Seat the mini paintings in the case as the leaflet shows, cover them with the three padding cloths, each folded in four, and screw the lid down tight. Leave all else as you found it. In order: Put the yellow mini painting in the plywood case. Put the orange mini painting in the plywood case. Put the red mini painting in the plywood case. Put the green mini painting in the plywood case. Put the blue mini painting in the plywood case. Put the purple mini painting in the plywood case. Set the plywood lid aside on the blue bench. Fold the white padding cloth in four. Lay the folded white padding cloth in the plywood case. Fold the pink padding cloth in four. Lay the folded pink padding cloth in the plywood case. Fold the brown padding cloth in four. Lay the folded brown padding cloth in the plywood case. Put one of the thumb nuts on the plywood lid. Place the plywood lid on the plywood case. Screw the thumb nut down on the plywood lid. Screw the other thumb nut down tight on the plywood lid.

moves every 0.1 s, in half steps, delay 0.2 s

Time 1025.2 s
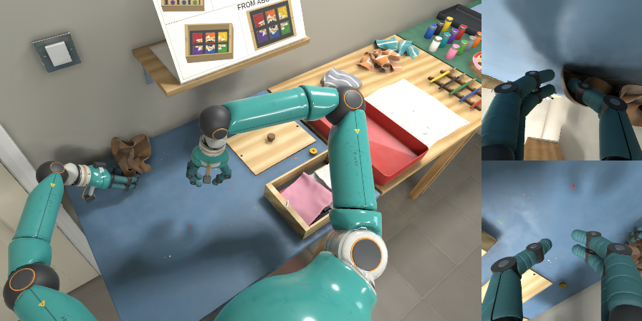C551 R484674378487599506401487502026t500478645i512521647m488522647e563619392 L420705402562564545431516571015t500516646i512483646m488484646e402663303

Lt500495500i500504500m500505500
Lt500495500i500504500m500505500
Lt500495500i500504500m500505500
Lt500495500i500505500m500505500
Lt500494500i500505500m500506500
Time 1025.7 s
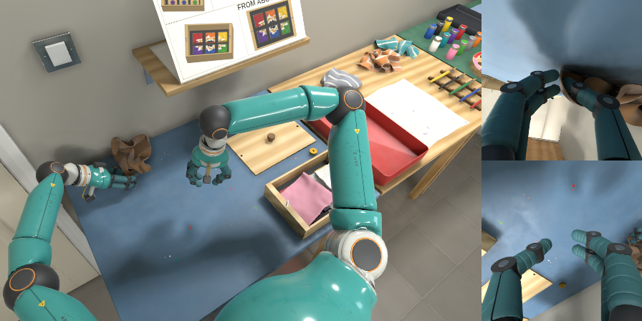C551 R484674378487599506401487502026t500478645i512521647m488522647e563619392 L420705402562564545431516571001t500509646i512489646m488491647e402663303

Lt500497499i500506500m500507499
Li500507499m500508498
Li500508499m500505498
Lt500495498i500506498
Lt500485493i500510495m500511495
Lt500476488i500516492m500518491
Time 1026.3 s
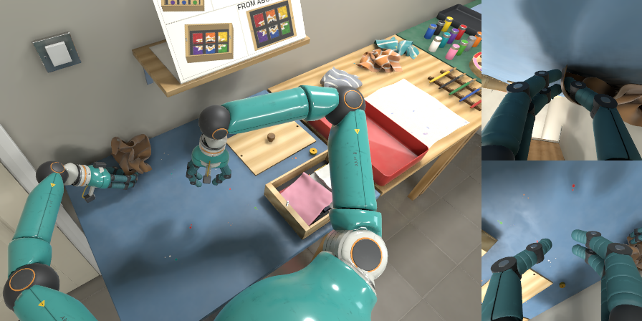C551 R484674378487599506401487502026t500478645i512521647m488522647e563619392 L420705402562564545431516571000t500510648i512492648m488494648e402663303

Lt500470482i500521488m500523487
hold
Lt500471483
Li500519490m500521489
hold
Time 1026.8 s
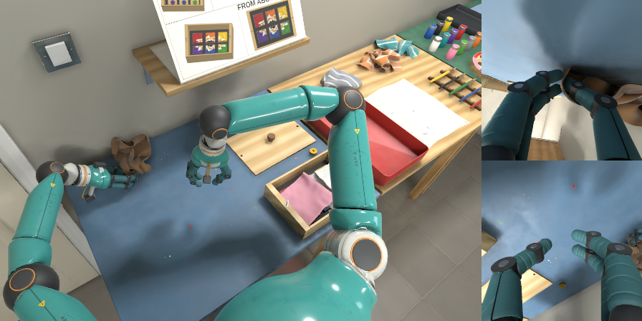C551 R484674378487599506401487502026t500478645i512521647m488522647e563619392 L420705402562564545431516571000t500507646i512495647m488496647e402663303

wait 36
R502500501499492502500t500498500i500502500m500501500 L501482492502500505500
R502500501499484502500t500494500i500506500m500505500 L499464485505502510500
R504500501501478504500 L497452478505504515500
R503500503500474506500m500504500 L499448474507504517500e479450465
R505500504500470506500 L499448472508506520500
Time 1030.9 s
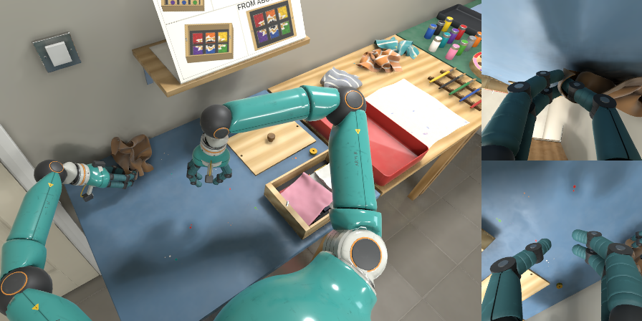C551 R485674378486599505401486496030t500476645i512523647m488523647e564620392 L420701400559566546431512572000t500507646i512495647m488498647e400660300

R506500502500468506500 L502450471508508520500
R506500502502468507500 L503454474510510520500
R506500502502470507500 L504458476509510522500
R506500502501470509500 L507460475509510522500
R506500502499468508500e521508501 L507460475509512522500
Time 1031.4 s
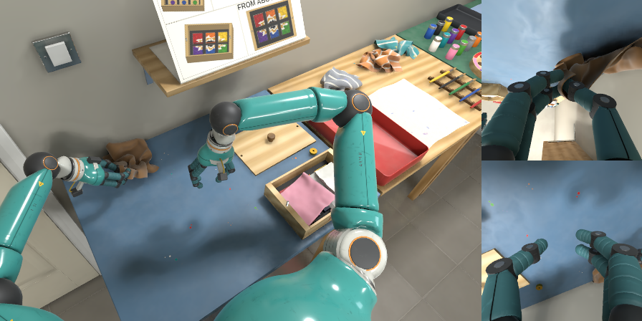C551 R486674379479598501407481468038t500472645i512527647m488527647e569623394 L420687393549573548435494576000t500507646i512495647m488498647e395648290

R504500501501468509500 L506464477509512522500
R504500501501470509500 L506466477509512522500
R506500500501470509500 L508464477506514524500
R506500500502470511500 L509462476506514524500
R506502502502470511500 L509464476506514524500
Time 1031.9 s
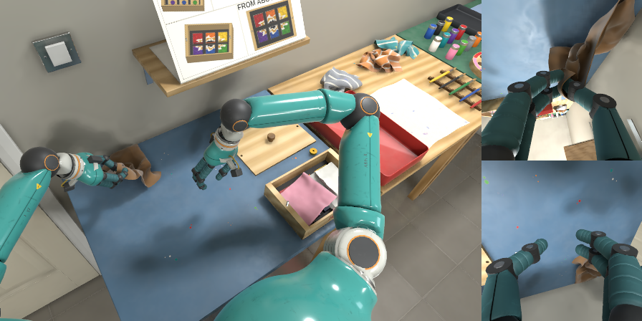C551 R487674379472596494423474442038t500472645i512527647m488527647e575626395 L421677386538578550447474581000t500506646i512495647m488498647e394639283

R504502499502470511500 L507464475509514522500
R504500499504472512500 L508464473507514522500
R506500502504472512500 L508462473504512523500
R506500502504472512500e522508497 L510462474504512523500
R506502502503472514500 L510464474506514524500
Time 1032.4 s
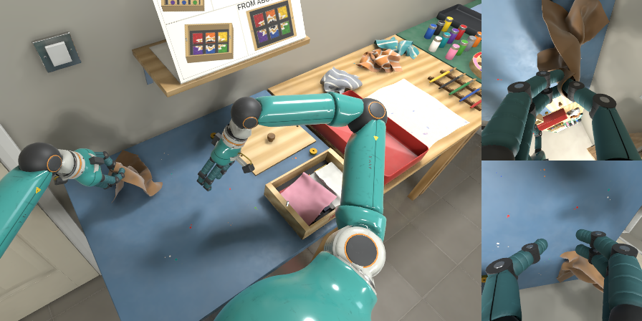C551 R488674379464593488445469422038t500472645i512527647m488527647e581630395 L423667379526582551466458584000t500506646i512495647m488498647e394633277

R506502500503472514500 L508464473506514524500
R506502500503472514500 L508464473504512523500
R506502500503472514500 L510462474503512522500
R506504500503472514500 L511464474503514522500e508474484
R504502499505472517500 L512466472503514522500
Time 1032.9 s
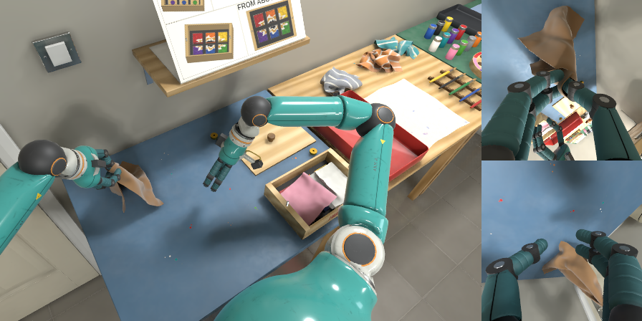C551 R490674379457588481473467410038t500472645i512527647m488527647e587634394 L425657371514583553486448584000t500506646i512495647m488497647e395627272

R506502502505474517500e524506494 L510464472502514524500
R504504499505474517500 L510464474502516524500
R504502499507474517500 L511464474502516524500
R504504499507476517500 L512464472502516524500
R504502499506476519500 L514464473502516524500
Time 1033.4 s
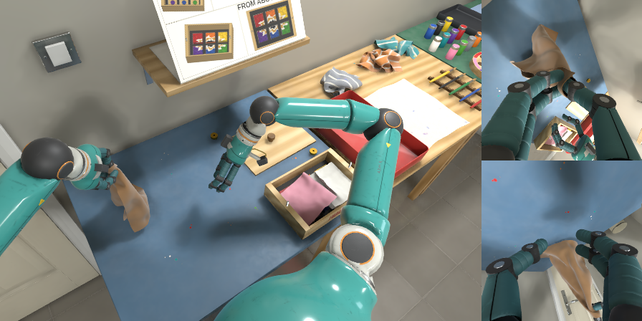C551 R491675379450582472502469405038t500472645i512527647m488527647e593637393 L428647364502584554510446583000t500506646i512495647m488497647e397621268

R503504499508476520500 L513464475500518523500
R503504499508476520500 L513464475499520525500
R503504499508476520500 L514464473499520525500
R503504499508476520500 L514466473499520525500e505492504
R503504499508478518500 L516466474499520525500e504494506
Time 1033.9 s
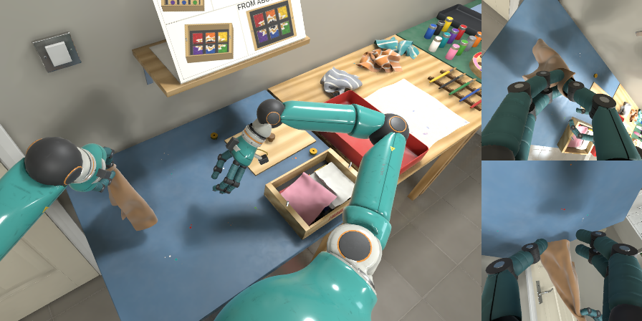C551 R492675378443575465529479407038t500472645i512527647m488527647e598640392 L431636357492582556536450579000t500506646i512495647m488497647e399616266

R503504499508480518500 L514470478497520525500
R503504499508484518500 L512470479496518522500
R503502499507486515500 L511474483498516518500e503498510
R501502498505488510500 L509480486499514515500e500502511
R500502500504492508500 L506488489498510512500
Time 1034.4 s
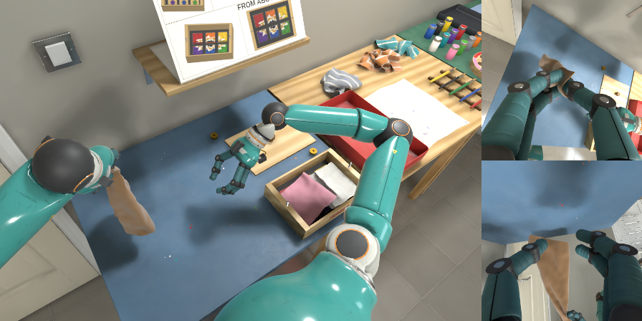C551 R492676378438567459550494414038t500472645i512527647m488527647e601643391 L435627350483580557560463570000t500506646i512495647m488497647e401613266

R500500500502496505500
L503498499499502502500
hold
hold
hold
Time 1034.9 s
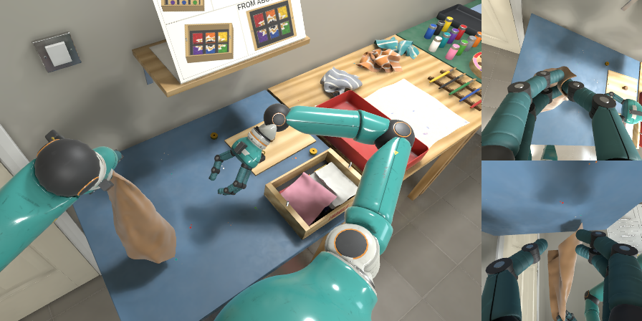C551 R492676378437564457556500417038t500472645i512527647m488527647e602643391 L437624347480579558569469566000t500506646i512495647m488497647e401613268

hold
hold
hold
hold
hold
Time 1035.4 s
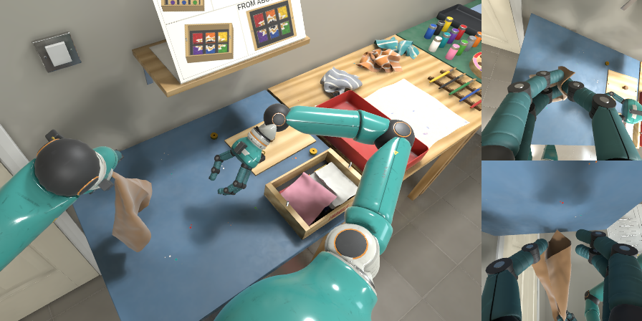C551 R492676378437564457556500417038t500472645i512527647m488527647e602643391 L437624347481579557569469566000t500506646i512495647m488497647e401613268

hold
hold
hold
hold
hold
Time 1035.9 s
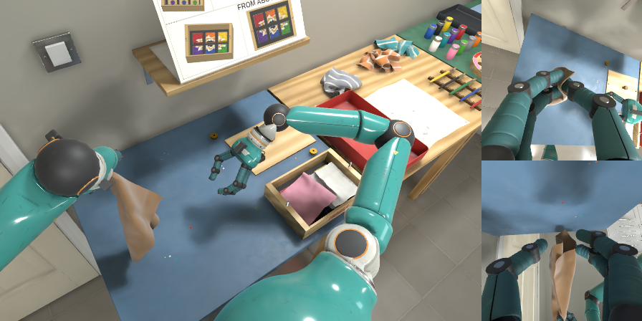C551 R492676378437564457556500417038t500472645i512527647m488527647e602643391 L437624347481579557569469566000t500506646i512495647m488497647e401613268

hold
hold
hold
hold
hold
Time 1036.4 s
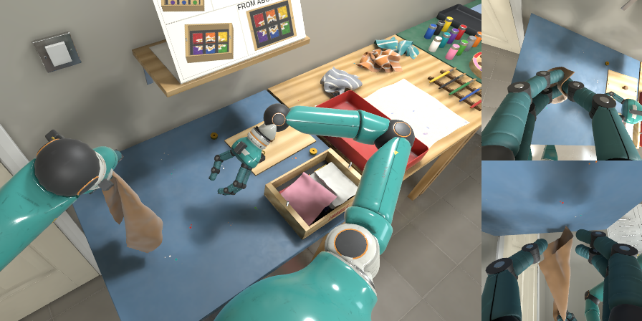C551 R492676378437564457556500417038t500472645i512527647m488527647e602643391 L437624347481579557569469566000t500506646i512495647m488497647e401613268

hold
hold
hold
hold
hold
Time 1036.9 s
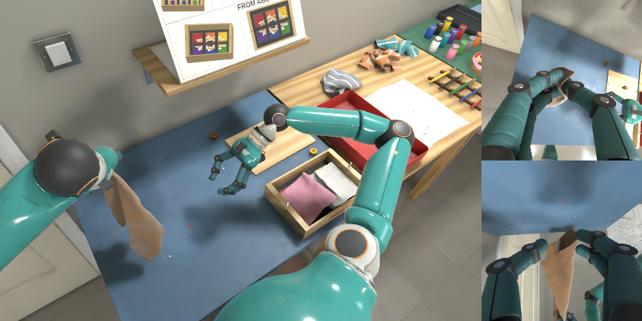C551 R492676378437564457556500417038t500472645i512527647m488527647e602643391 L437624347481579557569469566000t500506646i512495647m488497647e401613268

hold
hold
hold
hold
hold
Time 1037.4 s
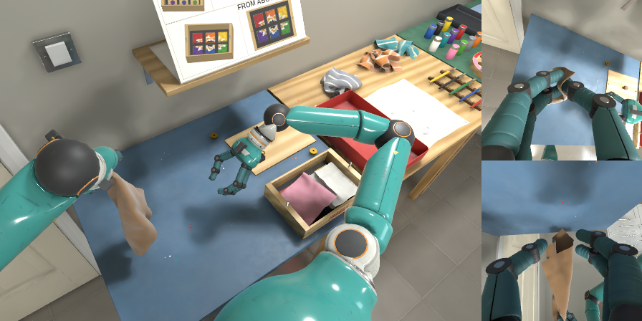C551 R492676378437564457556500417038t500472645i512527647m488527647e602643391 L437624347481579557569469566000t500506646i512495647m488497647e401613268

hold
hold
hold
hold
hold
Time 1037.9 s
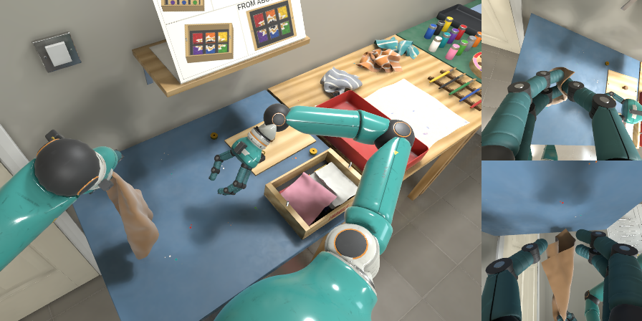C551 R492676378437564457556500417038t500472645i512527647m488527647e602643391 L437624347481579557569469566000t500506646i512495647m488497647e401613268

hold
hold
hold
hold
hold
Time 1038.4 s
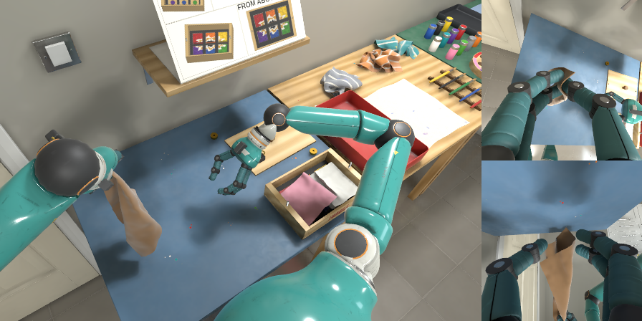C551 R492676378437564457556500417038t500472645i512527647m488527647e602643391 L437624347481579557569469566000t500506646i512495647m488497647e401613268

hold
hold
hold
hold
hold
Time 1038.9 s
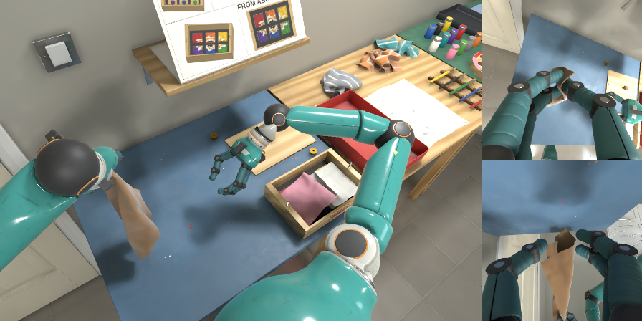C551 R492676378437564457556500417038t500472645i512527647m488527647e602643391 L437624347481579557569469566000t500506646i512495647m488497647e401613268

hold
hold
hold
hold
hold
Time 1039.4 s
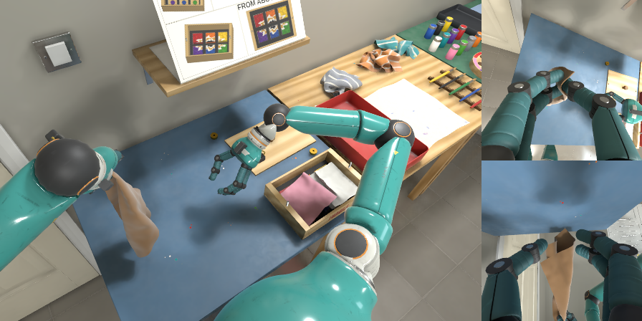C551 R492676378437564457556500417038t500472645i512527647m488527647e602643391 L437624347481579557569469566000t500506646i512495647m488497647e401613268

hold
hold
hold
hold
hold
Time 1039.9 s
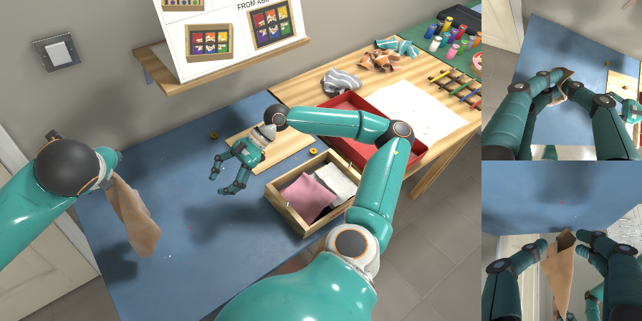C551 R492676378437564457556500417038t500472645i512527647m488527647e602643391 L437624347481579557569469566000t500506646i512495647m488497647e401613268

hold
hold
hold
hold
hold
